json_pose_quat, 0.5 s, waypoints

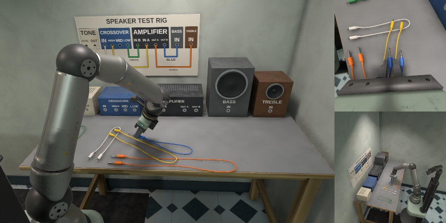R 436 -182 854, 15 48 -87, 96 -30 0, 14. Base. Camera -379 -356 1431, 87 5 -49, 4 -100 -3
{"arm": {"position": [0.436, -0.182, 0.854], "rotation": [0.154, -0.778, -0.573, -0.208], "gripper": 0.014}, "base": [0.000, 0.000, 0.000]}

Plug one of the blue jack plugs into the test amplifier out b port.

{"arm": {"position": [0.513, -0.334, 0.875], "rotation": [0.089, -0.908, -0.331, -0.242], "gripper": 0.000}}
